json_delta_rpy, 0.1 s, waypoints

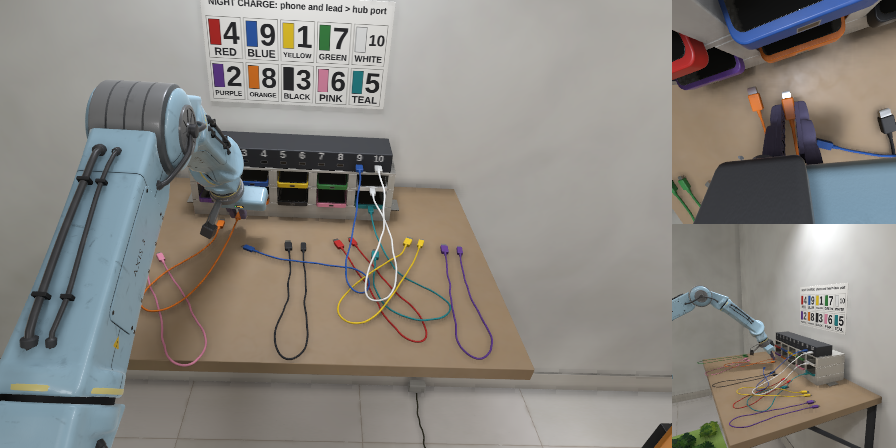R 739 240 50, 45 13 -88, 28 -96 0, 11. Camera 15 -242 609, 78 27 -56, 36 -93 5

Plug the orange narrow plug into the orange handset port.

{"arm": {"position": {"x": 12.9, "y": -17.4, "z": 13.0}, "rotation": {"roll": 0.1, "pitch": -0.1, "yaw": 2.7}, "grip": 0.00}}
